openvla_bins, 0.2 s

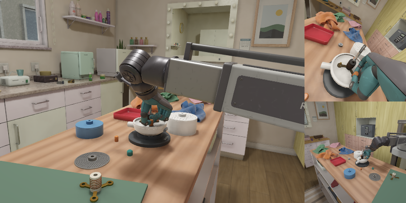R -3 78 681, -16 93 33, 71 -13 69, 0, tips 17 36 104, 19 58 104, 7 32 80, -8 30 71, -16 30 62. Base. Camera 284, 3 -98 -22

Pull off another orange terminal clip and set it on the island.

128 123 127 128 128 128 1 128 128 128 128 127 128 128 127 126 128 127 126 128 128 127 128 128 128
